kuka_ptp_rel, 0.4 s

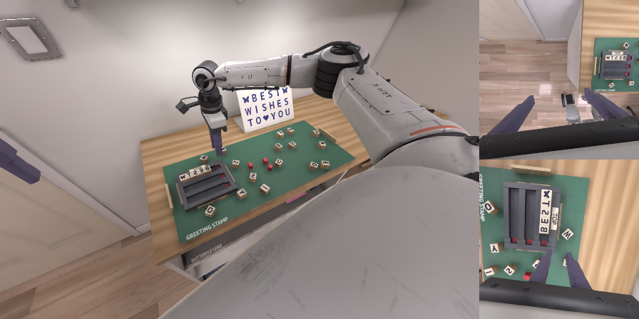R joints 96 37 -102 80 -83 82 -37, 542 -229 72, 0 1 -100, 98 -20 0, 36. L joints 124 40 -98 94 -63 102 -125, 440 199 297, 0 0 -100, 0 -100 0, 128. Torso joints 322. Base. Camera 135 -46 490, 55 -39 -74, -58 -82 0

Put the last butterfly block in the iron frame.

R: PTP_REL {A1 -1.90, A2 -0.09, A3 -1.46, A4 -7.96, A5 0.51, A6 -1.61, A7 -6.52}
L: PTP_REL {A1 -0.20, A2 0.14, A3 -0.11, A4 0.35, A5 -0.17, A6 -0.31, A7 0.10}
SET_torso({t1 2.6})
